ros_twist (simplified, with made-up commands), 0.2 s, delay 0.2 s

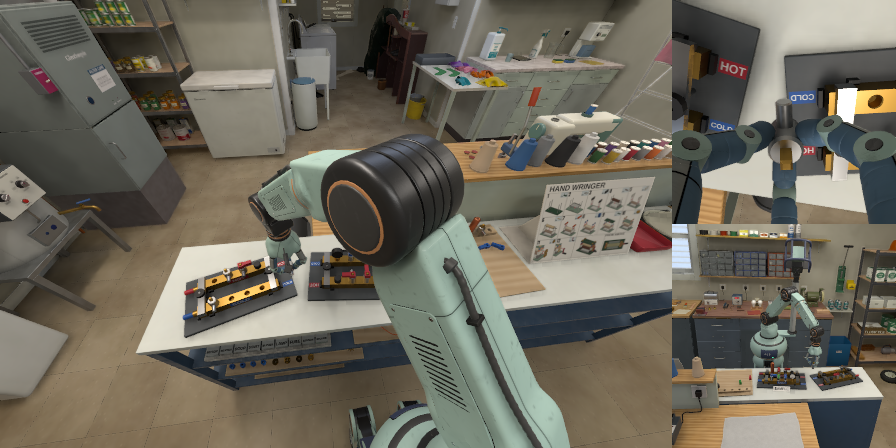R 440 304 128, 0 -1 -100, 30 95 -1, 17, tips 0 -16 145, 15 9 145, -14 9 145. Base. Head -6 47. Camera 51 202 715, 68 -7 -73, -11 -99 0

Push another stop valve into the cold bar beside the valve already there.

twist: {linear: {x: -0.062, y: 0.270, z: -0.004}, angular: {x: 0.01, y: 0.00, z: 0.11}}
gripper: {position: 0.023}
thumb: {thumb_x: 0.000, thumb_y: 0.000, thumb_z: 0.000}
index: {index_x: 0.000, index_y: 0.000, index_z: 0.000}
middle: {middle_x: 0.000, middle_y: 0.000, middle_z: 0.000}
cmd_vel: {linear: {x: 0.000, y: 0.000}, angular: {z: 0.00}}
head: {pan: 0.00, tilt: 0.00}
